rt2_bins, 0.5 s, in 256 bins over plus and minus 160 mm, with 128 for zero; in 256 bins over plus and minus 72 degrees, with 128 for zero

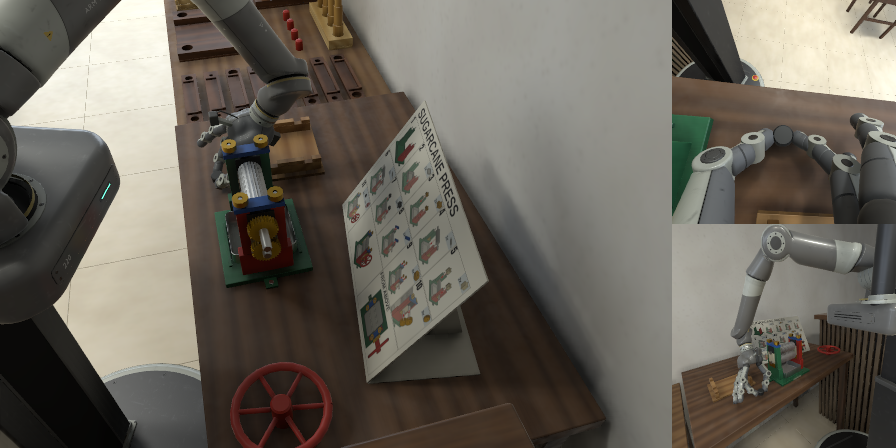R 195 471 29, -58 -13 -81, -35 93 10, 21, tips 0 -25 175, 30 95 176, 0 20 178, -30 94 176. Base. Camera 532 -427 845, -6 68 -73, 100 9 0

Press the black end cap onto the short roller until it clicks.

0 129 128 126 127 131 128 244 128 123 130 128 128 127 128 134 131 128 129 127 128 128 128
